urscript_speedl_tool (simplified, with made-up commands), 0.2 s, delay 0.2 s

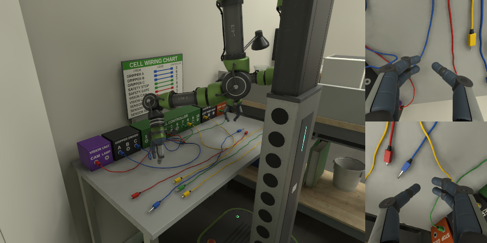R 284 527 1323, -6 100 3, -100 -6 6, 23, tips 0 -20 145, 12 20 146, -12 20 147. L -114 528 886, -6 100 6, 34 8 -94, 23, tips 0 20 145, 12 -20 147, -12 -20 147. Base. Camera 1397, -1 38 93, 100 2 0

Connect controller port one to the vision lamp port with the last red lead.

right: speedl(in_tool([0.035, -0.099, 0.000, 0.05, -0.06, 0.67]), a=5)
right: rq_move(208)
right: set_thumb([0.000, 0.000, 0.000])
right: set_index([0.000, 0.000, 0.000])
right: set_middle([0.000, 0.000, 0.000])
left: speedl(in_tool([-0.152, 0.127, 0.011, -0.04, -0.05, -0.40]), a=5)
left: rq_move(209)
left: set_thumb([0.000, 0.000, 0.000])
left: set_index([0.000, 0.000, 0.000])
left: set_middle([0.000, 0.000, 0.000])
set_base([0.000, 0.000, 0.00])
